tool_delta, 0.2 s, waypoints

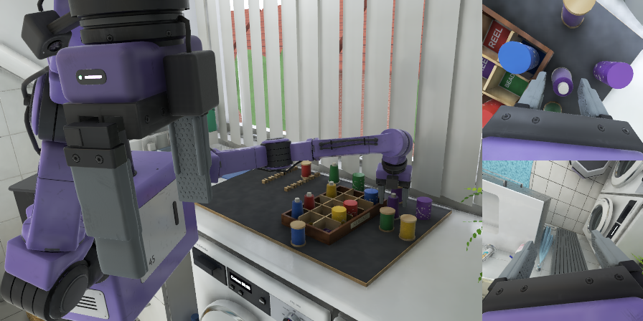R -66 128 255, 0 100 0, 32 0 95, 94. L 432 550 1102, 12 97 23, 89 0 -45, 56. Base. Camera 622, -2 33 94, 100 7 0

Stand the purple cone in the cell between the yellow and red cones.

R500500500 L500500501 B500500500
